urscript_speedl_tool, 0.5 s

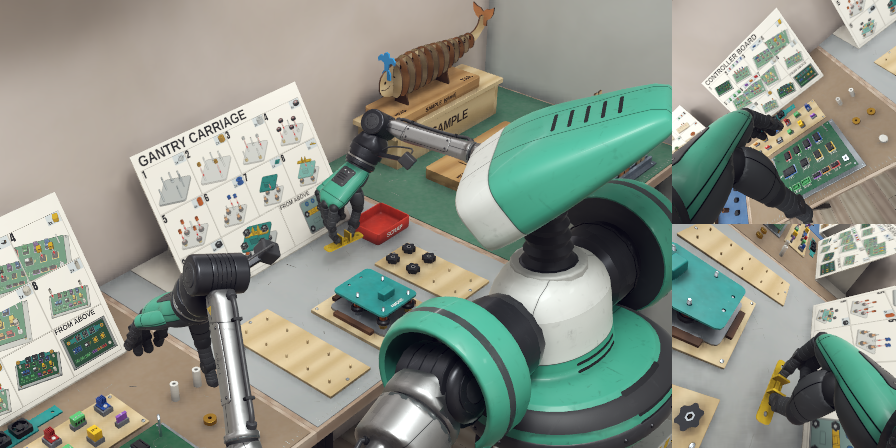R 0 1161 1801, 0 100 1, -78 1 -63, 10, tips 15 29 124, 16 62 125, 7 45 63, -10 42 56, -22 42 51. L -216 949 1169, 0 100 0, 73 0 -68, 96, tips 15 12 123, 21 -106 124, 4 -106 125, -13 -107 122, -28 -104 102. Base. Camera 2065, -1 53 85, 100 1 0

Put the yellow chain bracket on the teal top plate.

speedl(in_tool([0.181, 0.078, -0.034, 0.00, 0.01, -0.16]), a=5) # right
rq_move(255) # right
set_thumb([0.000, 0.000, 0.000]) # right
set_index([0.000, 0.000, 0.000]) # right
set_middle([0.000, 0.000, 0.000]) # right
set_ring([-0.001, 0.003, -0.001]) # right
set_little([0.000, 0.000, 0.000]) # right
speedl(in_tool([0.000, 0.000, 0.000, 0.00, 0.00, 0.00]), a=5) # left
rq_move(0) # left
set_thumb([0.000, 0.000, 0.000]) # left
set_index([0.000, 0.000, 0.000]) # left
set_middle([0.000, 0.000, 0.000]) # left
set_ring([0.000, 0.000, 0.000]) # left
set_little([0.000, 0.000, 0.000]) # left
set_base([0.000, 0.000, 0.000])
